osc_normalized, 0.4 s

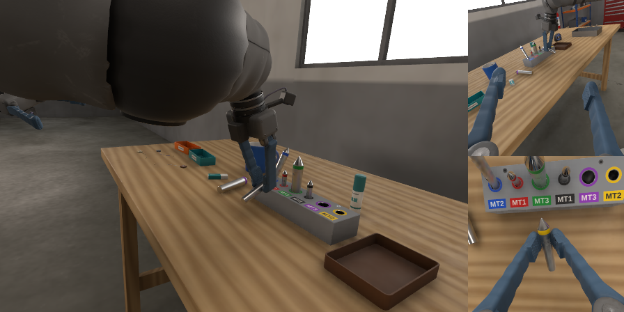R 694 -91 89, 33 3 -94, 7 -100 -1, 17. L 352 332 203, 62 -77 -13, -75 -55 -37, 124. Camera 325 -519 286, 54 80 -25, 83 -55 5

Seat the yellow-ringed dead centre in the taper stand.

[0.194, -0.292, 0.146, -0.076, -0.734, -0.167, 1.00, 0.000, 0.000, 0.000, 0.000, 0.000, 0.000, -1.00]
